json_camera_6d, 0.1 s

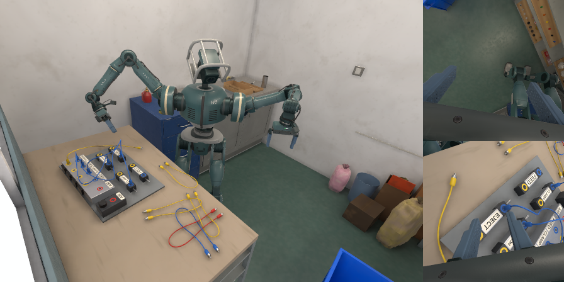R -557 -61 1276, 51 85 14, 28 -1 -96, 40. L 343 20 1123, -8 85 52, -100 -9 -1, 110. Base. Camera 817, 8 -85 -52
{"right": {"position": [-0.557, -0.061, 1.276], "rotation": [0.815, -0.525, 0.244, 0.280, -0.011, -0.960], "gripper": 0.040}, "left": {"position": [0.343, 0.020, 1.123], "rotation": [-0.042, 0.520, -0.853, -0.996, -0.093, -0.007], "gripper": 0.110}, "base": [0.000, 0.000, 0.000]}

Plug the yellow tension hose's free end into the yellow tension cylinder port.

{"right": {"position": [-0.520, -0.052, 1.321], "rotation": [0.822, -0.559, -0.110, 0.005, 0.201, -0.980], "gripper": 0.040}, "left": {"position": [0.343, 0.021, 1.122], "rotation": [-0.042, 0.520, -0.853, -0.996, -0.093, -0.008], "gripper": 0.110}, "base": [0.000, 0.000, 0.000]}
